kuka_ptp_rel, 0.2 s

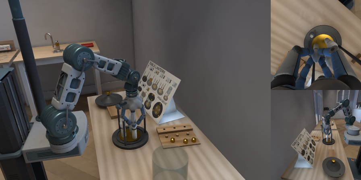R joints 77 -108 21 107 0 51 -52, 420 28 121, 0 0 -100, 13 99 0, 25, tips 0 -22 157, 22 0 157, 0 22 158, -22 0 157. Torso joints 591. Base. Camera 307 -974 785, 12 90 -43, 99 -15 -5

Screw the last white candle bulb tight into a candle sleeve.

PTP_REL {A1 0.02, A2 -0.12, A3 0.07, A4 -0.08, A5 0.15, A6 0.09, A7 23.83}
GRIP(9.6)
